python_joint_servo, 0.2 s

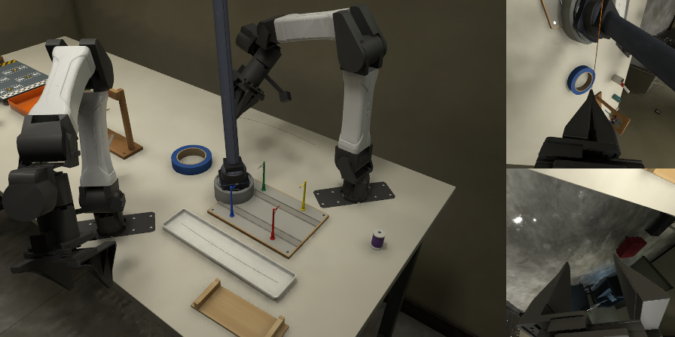R joints -8 -23 127 45 83 17, 318 -303 915, 51 6 -86, 33 91 25, 75. L joints 146 4 102 58 130 -22, -124 31 957, 19 -64 -74, 23 -70 67, 0. Camera 853 -125 1521, -79 16 -60, 20 98 0
right.servo_j([-0.146, -0.395, 2.220, 0.792, 1.441, 0.298])
right.gripper.move(0.075)
left.servo_j([2.553, 0.072, 1.789, 1.016, 2.267, -0.376])
left.gripper.move(0.000)

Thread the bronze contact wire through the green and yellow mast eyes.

left.servo_j([2.513, 0.292, 1.570, 1.038, 2.235, -0.368])
